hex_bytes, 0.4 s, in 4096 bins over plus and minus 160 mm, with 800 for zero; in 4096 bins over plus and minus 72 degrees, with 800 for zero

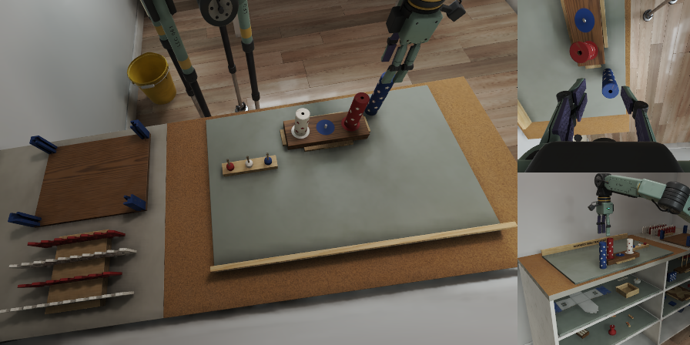R 281 472 473, 0 100 0, -2 0 100, 58. Base. Camera 682, -7 92 40, 100 8 0

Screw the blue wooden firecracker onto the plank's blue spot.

7168A08878048013F0846800800800
